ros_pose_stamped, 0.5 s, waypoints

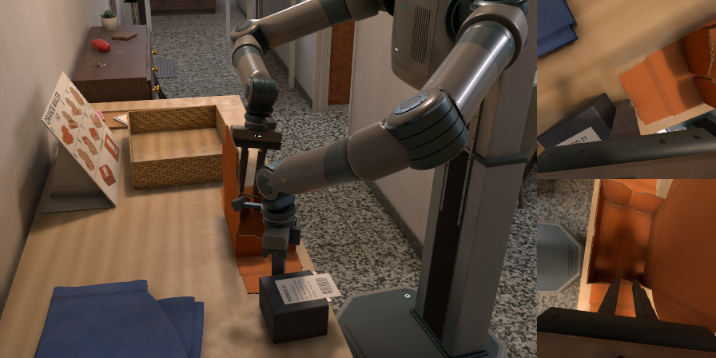R 526 -54 68, 19 17 -97, 98 -8 17, 28. L 550 302 13, 0 5 -100, -41 -91 -4, 0. Base. Camera 846 1262 788, -24 -86 -45, -96 27 0
right_pose: {position: {x: 0.5264, y: -0.0541, z: 0.0675}, orientation: {x: 0.724, y: 0.678, z: 0.127, w: 0.001}}
right_gripper: {position: 0.0278}
left_pose: {position: {x: 0.5499, y: 0.3018, z: 0.0129}, orientation: {x: -0.977, y: 0.212, z: 0.003, w: 0.023}}
left_gripper: {position: 0.0000}
base: {forward: 0.0000, left: 0.0000, turn_left: 0.000}

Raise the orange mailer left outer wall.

right_pose: {position: {x: 0.5226, y: -0.0552, z: 0.0578}, orientation: {x: 0.725, y: 0.679, z: 0.117, w: -0.001}}
right_gripper: {position: 0.0304}
left_pose: {position: {x: 0.5490, y: 0.2965, z: 0.0300}, orientation: {x: -0.980, y: 0.194, z: -0.043, w: -0.009}}
left_gripper: {position: 0.0002}
base: {forward: 0.0000, left: -0.0001, turn_left: 0.000}
